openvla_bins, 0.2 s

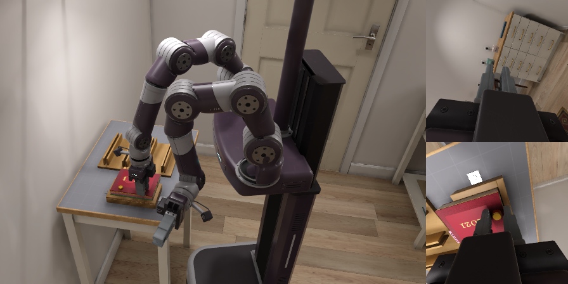R -242 162 1333, -5 79 61, -26 58 -77, 24. L -138 248 993, -34 61 -71, -15 71 69, 14. Base. Camera 1018, 5 -79 -61

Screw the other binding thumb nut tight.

128 127 128 133 61 75 64 128 128 128 128 128 128 39 128 128 128
